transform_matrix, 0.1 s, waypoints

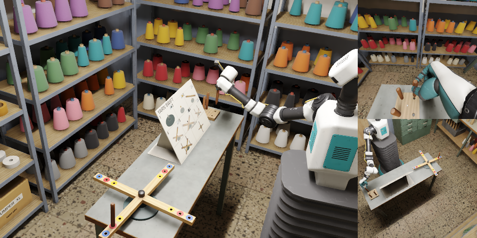R 529 -618 187, 48 -24 -84, -45 -89 -1, 2, tips 15 35 124, 16 58 125, 6 45 63, -10 42 57, -21 41 51. Base. Camera 356 1167 1044, 19 -83 -52, -97 -25 6
matrix: 0.753 -0.447 0.483 0.529 -0.381 -0.894 -0.235 -0.618 0.537 -0.007 -0.844 0.187; gripper: 0.002; thumb: 0.015 0.035 0.124; index: 0.016 0.058 0.125; middle: 0.006 0.045 0.063; ring: -0.010 0.042 0.057; little: -0.021 0.041 0.051
base: 0.000 0.000 0.000

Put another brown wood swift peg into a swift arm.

matrix: 0.774 -0.399 0.492 0.532 -0.343 -0.917 -0.205 -0.619 0.533 -0.010 -0.846 0.215; gripper: 0.000; thumb: 0.020 0.067 0.108; index: 0.023 0.026 0.109; ring: -0.011 0.042 0.057; little: -0.021 0.040 0.052
base: 0.000 -0.001 0.000
